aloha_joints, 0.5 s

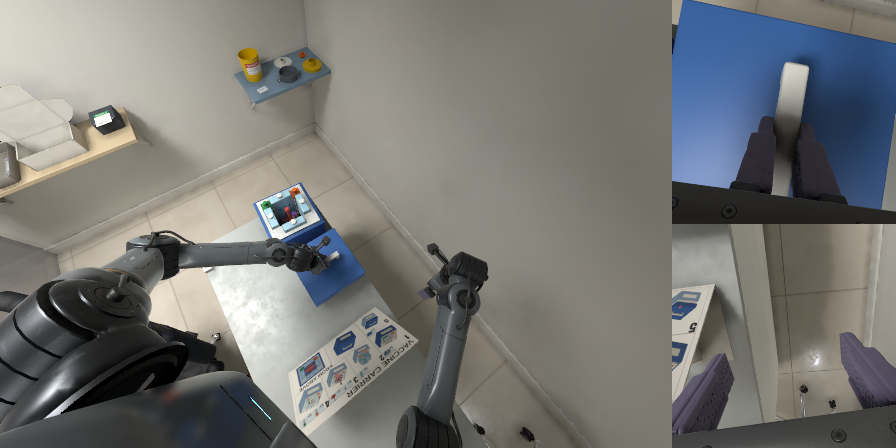R joints 17 -5 -13 79 3 -95 114, 521 -121 290, 1 3 -100, 97 -24 1, 94. L joints 6 44 -52 92 -17 -38 -122, 394 232 160, 39 -14 -91, -33 -94 0, 20. Torso joints 740. Base. Camera 208 37 1071, 34 26 -91, 61 -80 0
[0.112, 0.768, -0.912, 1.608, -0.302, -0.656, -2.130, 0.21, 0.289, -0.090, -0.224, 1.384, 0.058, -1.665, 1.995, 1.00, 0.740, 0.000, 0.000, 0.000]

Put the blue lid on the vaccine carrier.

[0.112, 0.928, -0.748, 1.961, -0.645, -0.792, -1.841, 0.01, 0.289, -0.090, -0.225, 1.383, 0.058, -1.663, 1.996, 1.00, 0.740, 0.000, 0.000, 0.000]
